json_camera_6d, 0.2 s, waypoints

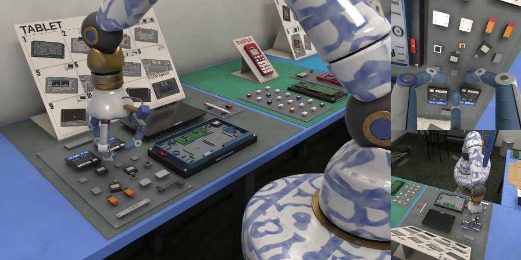R -169 47 761, 0 90 44, -91 18 -37, 36, tips 0 -26 132, 22 13 133, -23 13 133. Base. Camera 419, -1 -89 -45
{"arm": {"position": [-0.169, 0.047, 0.761], "rotation": [0.417, 0.403, -0.815, -0.909, 0.183, -0.375], "gripper": 0.036, "thumb": [0.000, -0.026, 0.132], "index": [0.022, 0.013, 0.133], "middle": [-0.023, 0.013, 0.133]}, "base": [0.000, 0.000, 0.000]}

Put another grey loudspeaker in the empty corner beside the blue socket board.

{"arm": {"position": [-0.167, 0.044, 0.759], "rotation": [0.360, 0.414, -0.836, -0.933, 0.158, -0.324], "gripper": 0.036, "thumb": [0.000, -0.027, 0.132], "index": [0.023, 0.013, 0.133], "middle": [-0.022, 0.013, 0.132]}, "base": [0.000, 0.000, 0.000]}
